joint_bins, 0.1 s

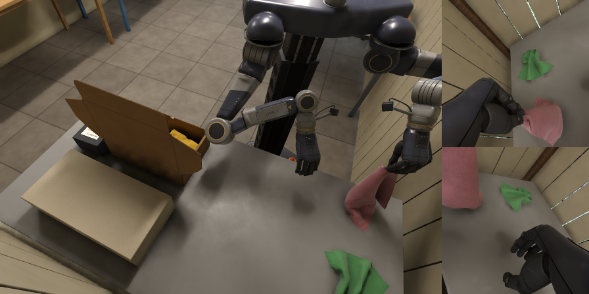R joints 30 50 -88 128 20 -104 68, 362 -40 903, 0 0 -100, 99 17 0, 36, tips 15 21 124, 21 72 125, 4 73 125, -13 73 121, -28 75 110. L joints 63 92 -78 123 68 -76 55, 439 185 1009, 0 0 -100, -99 14 0, 0, tips 14 -40 125, 21 -50 126, 5 -48 126, -13 -47 122, -28 -49 109. Torso joints 548. Base. Camera 820 -378 1642, -59 4 -81, 2 100 4

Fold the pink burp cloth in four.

128 128 128 128 128 128 128 96 128 128 128 128 128 128 128 128 128 128 128 128 128 128 128 124 131 130 127 129 123 135 0 128 128 128 128 128 128 128 128 128 128 128 128 128 128 128 128 128 128 128
